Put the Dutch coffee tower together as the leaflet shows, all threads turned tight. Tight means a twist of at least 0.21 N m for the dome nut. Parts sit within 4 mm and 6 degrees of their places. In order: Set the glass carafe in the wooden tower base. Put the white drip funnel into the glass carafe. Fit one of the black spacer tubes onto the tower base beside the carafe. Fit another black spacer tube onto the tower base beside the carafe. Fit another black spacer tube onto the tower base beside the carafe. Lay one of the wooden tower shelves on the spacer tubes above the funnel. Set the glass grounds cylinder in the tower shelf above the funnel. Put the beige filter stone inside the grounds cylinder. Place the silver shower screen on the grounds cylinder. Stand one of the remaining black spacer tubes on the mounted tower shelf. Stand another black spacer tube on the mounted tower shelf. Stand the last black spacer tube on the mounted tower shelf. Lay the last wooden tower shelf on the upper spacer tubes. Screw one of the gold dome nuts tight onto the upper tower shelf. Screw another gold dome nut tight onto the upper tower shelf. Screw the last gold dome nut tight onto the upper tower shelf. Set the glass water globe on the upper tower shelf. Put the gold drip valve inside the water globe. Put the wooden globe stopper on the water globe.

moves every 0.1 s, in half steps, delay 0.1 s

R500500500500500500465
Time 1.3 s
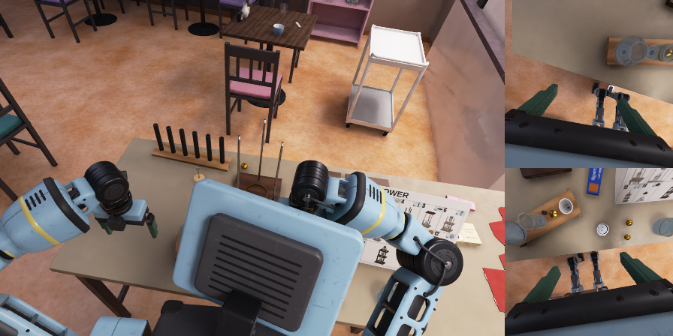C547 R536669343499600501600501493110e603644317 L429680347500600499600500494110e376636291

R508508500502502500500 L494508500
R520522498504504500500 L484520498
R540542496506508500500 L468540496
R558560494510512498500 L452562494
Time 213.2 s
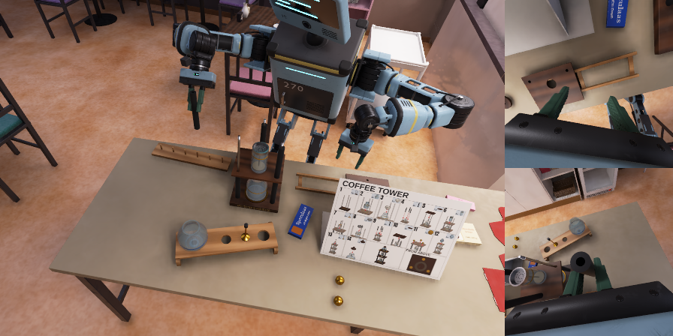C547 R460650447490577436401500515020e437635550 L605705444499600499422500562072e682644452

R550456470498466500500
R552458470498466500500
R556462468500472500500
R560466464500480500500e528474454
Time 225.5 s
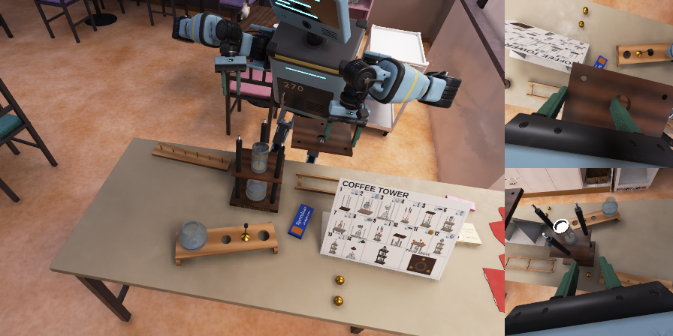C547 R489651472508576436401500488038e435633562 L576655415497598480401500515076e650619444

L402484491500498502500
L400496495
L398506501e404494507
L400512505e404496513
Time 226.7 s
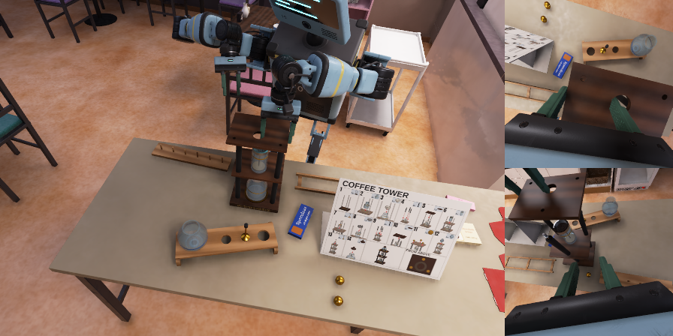C547 R489651472508576436401500488038e435633562 L528655416497598480401500514076e601617448

hold
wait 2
L504500508
L508502516
L516504528498500500500
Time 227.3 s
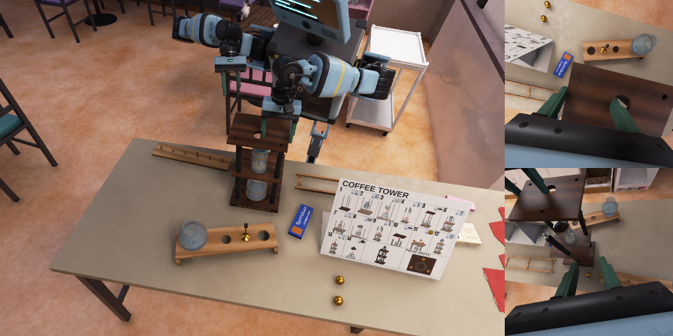C547 R489651472508576436401500488038e435633562 L528655417497598480401500514076e602617448

L522506538
L524506544
L524508542500500500500
L516510528
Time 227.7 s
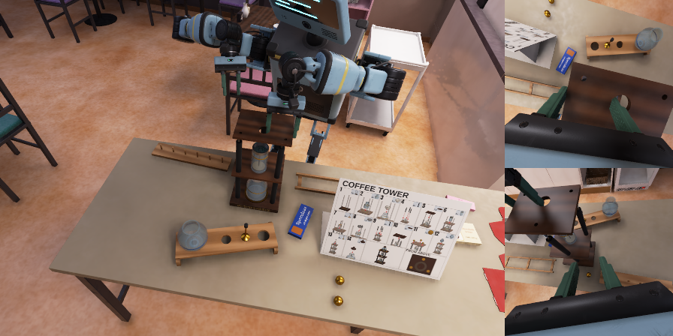C547 R489651472508576436401500488038e435633562 L533657425497598478401500514076e609616446

L508512514
hold
hold
hold
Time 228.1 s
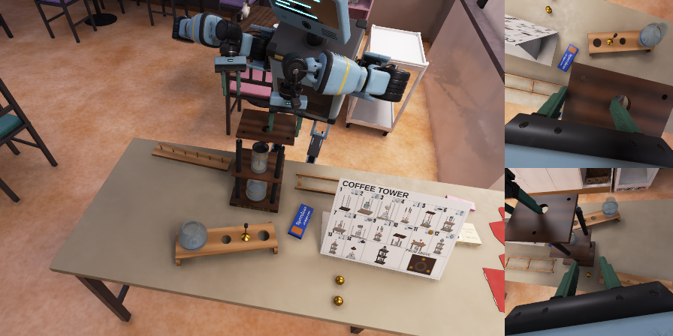C547 R489651472508576436401500488038e435633562 L535659428497598478401500514076e612617445

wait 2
L500502500
L500504500
L500506500
L500508502
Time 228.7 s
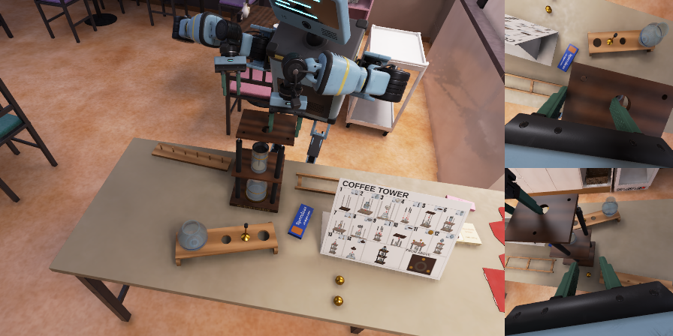C547 R489651472508576436401500488038e435633562 L534660428497598478401500514076e612617445

L500508502
L500510500e500498500
L500514500
L500500500
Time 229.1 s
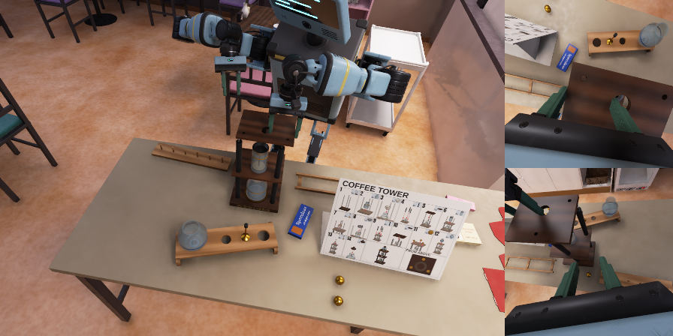C547 R489651472508576436401500488038e435633562 L534660428496598478401499514076e612617445

hold
hold
hold
hold
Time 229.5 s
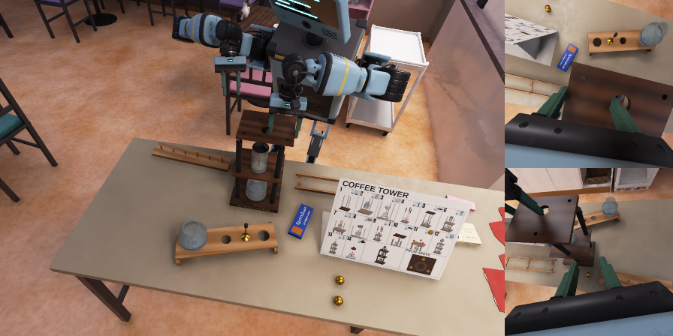C547 R489651472508576436401500488038e435633562 L534660428497598479401500514076e612617445

hold
L500500504
hold
L502502502
L504502498
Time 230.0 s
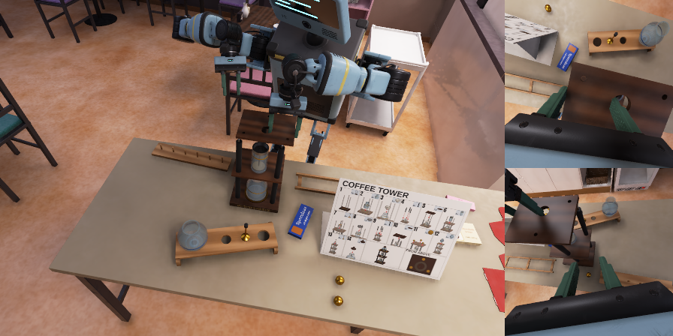C547 R489651472508576436401500488038e435633562 L534660429497598479401500514076e612617445

L504502496
L502502494
L498502494
L494502496
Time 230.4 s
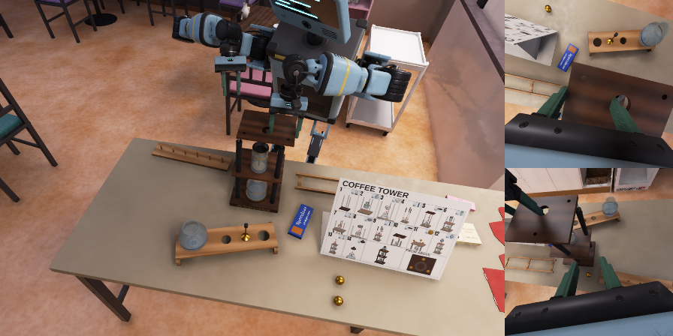C547 R489651472508576436401500488038e435633562 L535660428497598479401500514076e613617445

L494502500
L494502502
L496502504
L498502506
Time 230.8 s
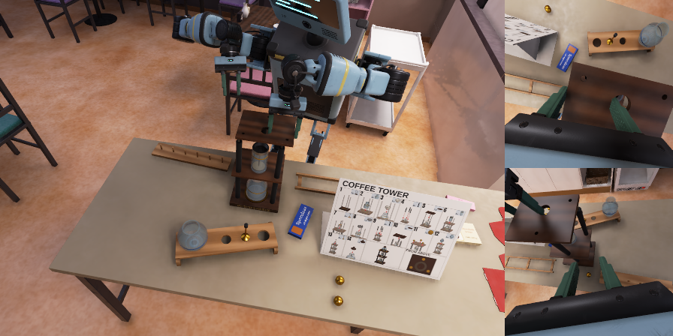C547 R489651472508576436401500488038e435633562 L534660428497598478401500514076e612617445

L502502506
L504502504
L504502500
L502504496
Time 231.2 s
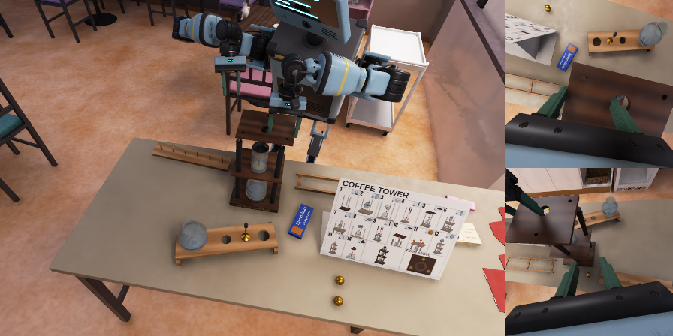C547 R489651472508576436401500488038e435633562 L534660429497598478401500514076e612617445

L500506496
L500508496
hold
hold
L500502496
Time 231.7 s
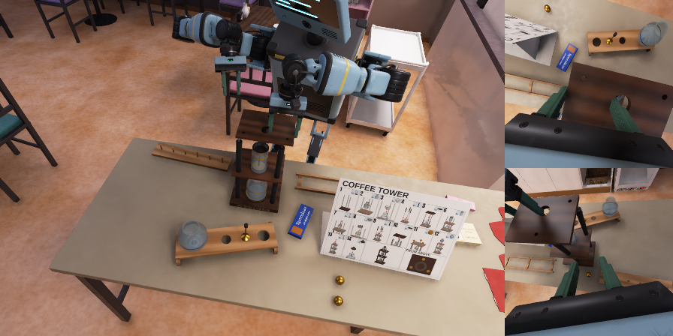C547 R489651472508576436401500488038e435633562 L534660429496598478401499514076e612617445

L500496498
L500496500
L500496504
L502498506
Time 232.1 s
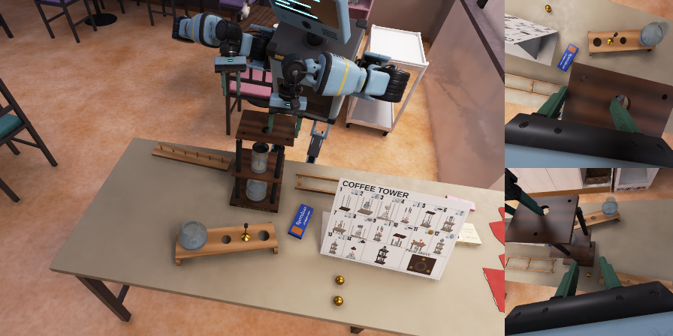C547 R489651472508576436401500488038e435633562 L534660428497598479401500514076e612617445

L500502504
L500502502
L500502502
L502502502
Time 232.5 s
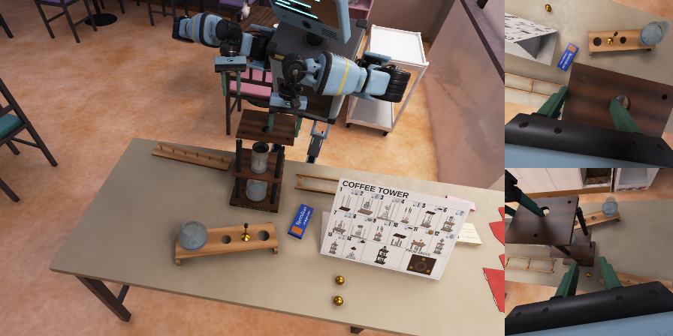C547 R489651472508576436401500488038e435633562 L535660429497598478401500514076e612617445

L504502500
L504502496
L502502494
L498502494
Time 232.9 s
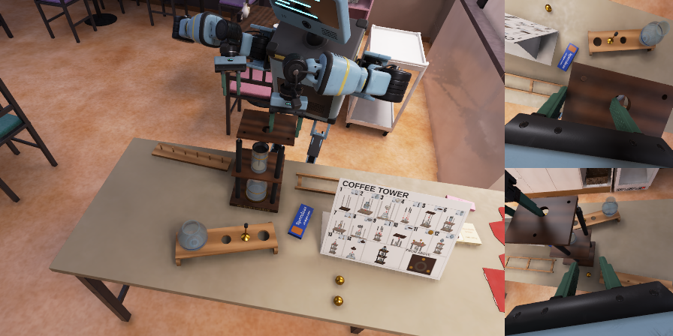C547 R489651472508576436401500488038e435633562 L535660429497598478401500514076e613617445

L494502496
L494502500
L494502502
L496502504
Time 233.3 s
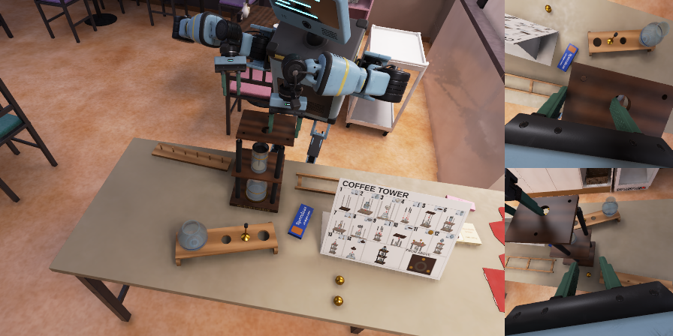C547 R489651472508576436401500488038e435633562 L534660428497598478401500514076e612617445

L498502506
L502502506
L504502504
L504502500
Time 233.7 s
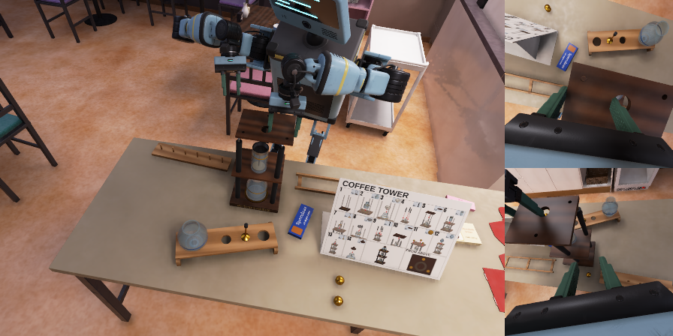C547 R489651472508576436401500488038e435633562 L534660429497598478401500514076e612617445

L502504496
L500506496
L500508496
hold
hold
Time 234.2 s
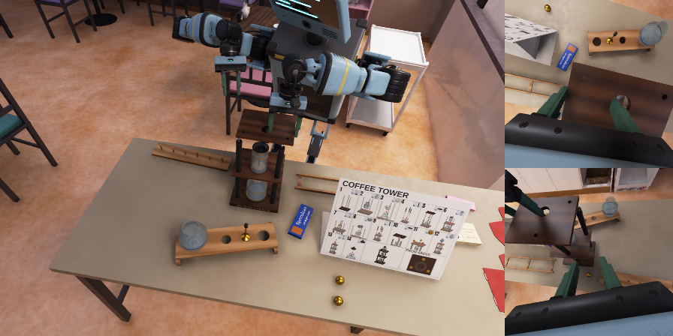C547 R489651472508576435401500488038e435633562 L534660429496597478401500515076e612617445

L500502496
L500496496
L500496492
L498496490
L498500494
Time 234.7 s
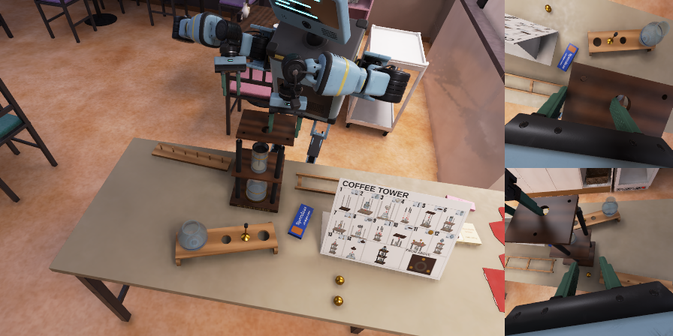C547 R489651472508576436401500488038e435633562 L534660428497598479401500514076e612617445

L500502500
L500502502
L502502504
L502502502
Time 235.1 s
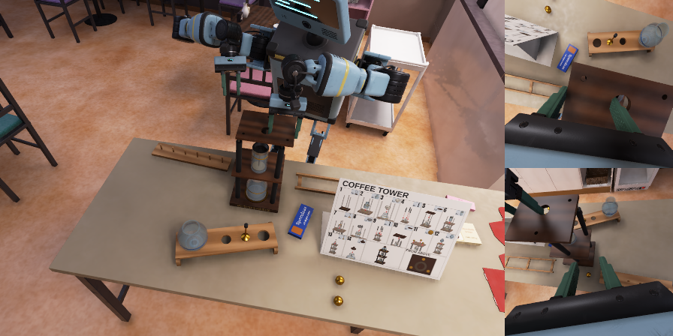C547 R489651472508576436401500488038e435633562 L534660428497598478401500514076e612618444

L504502500
L502502496
L500502494
L498502494
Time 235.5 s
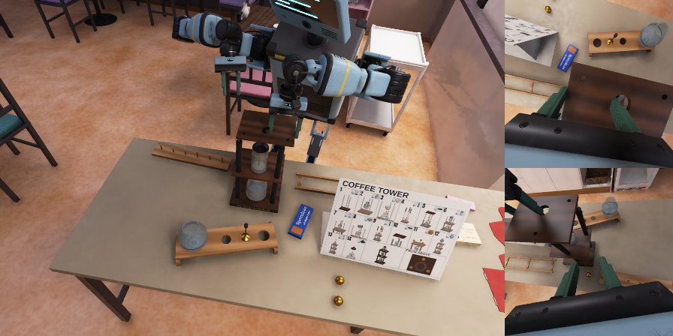C547 R489651472508576436401500488038e435633562 L535660428497598478401500514076e612618444

L496502496
L494502500
L494502502
L496502504
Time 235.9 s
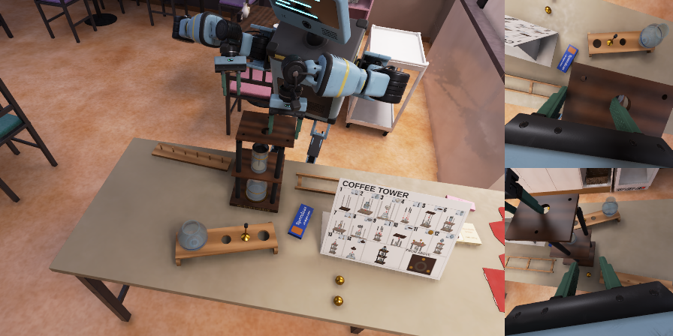C547 R489651472508576436401500488038e435633562 L534660427497598478401500514076e612618444

L498502506
L502502506
L504502504
L504502500
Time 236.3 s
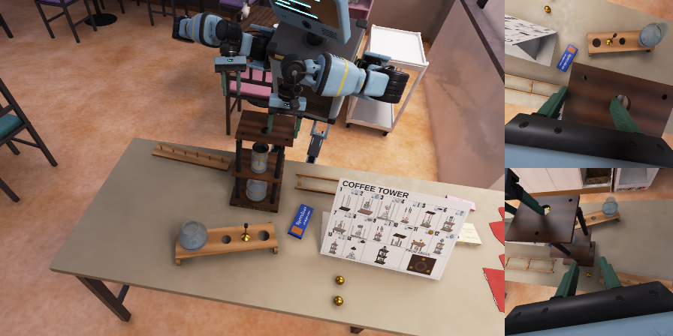C547 R489651472508576436401500488038e435633562 L534660428497598478401500514076e611618445

L502504496
L500506496
L500508496
hold
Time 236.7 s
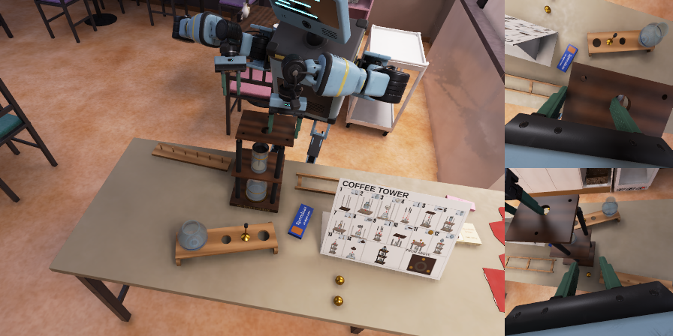C547 R489651472508576435401500488038e435633562 L534660428497597478401500514076e612618444

hold
L500502498
L502496498
L504496500
L506496502
L504500504
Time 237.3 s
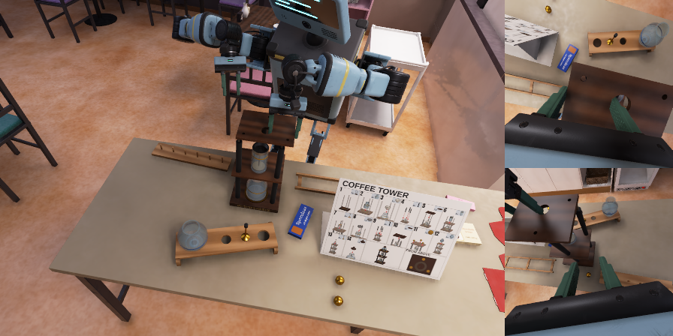C547 R489651472508576436401500488038e435633562 L535660428497598479401500514076e612618444

L500502502
L500502502
L500502504
L502502502
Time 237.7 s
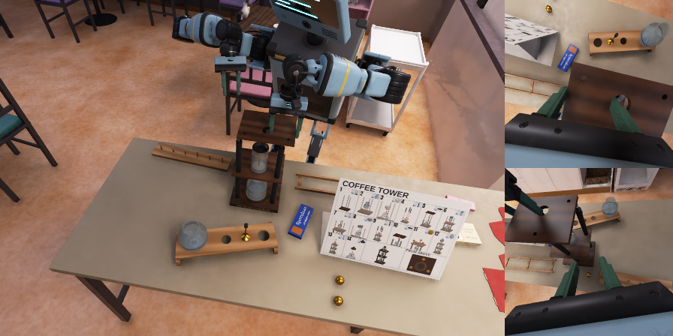C547 R489651472508576436401500488038e435633562 L535660428497598478401500514076e613618444

L504502500
L502502496
L500502494
L498502494
